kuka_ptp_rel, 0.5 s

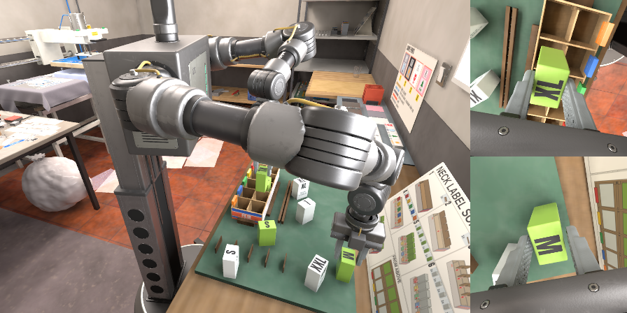R joints 93 31 -120 87 -61 4 73, 557 -287 85, 0 0 -100, 96 -28 0, 42. L joints 102 -11 -107 117 -68 2 113, 331 -37 172, 0 0 -100, -97 23 0, 33. Torso joints 794. Base. Camera 315 -747 648, -9 85 -51, 99 10 -1

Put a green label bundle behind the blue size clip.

R: PTP_REL {A1 -0.02, A2 -0.03, A3 -0.01, A4 -0.09, A5 0.01, A6 0.05, A7 -0.05}
L: PTP_REL {A1 -2.07, A2 -0.92, A3 -1.92, A4 -1.16, A5 0.19, A6 -1.99, A7 -0.97}
L: GRIP(23.7)
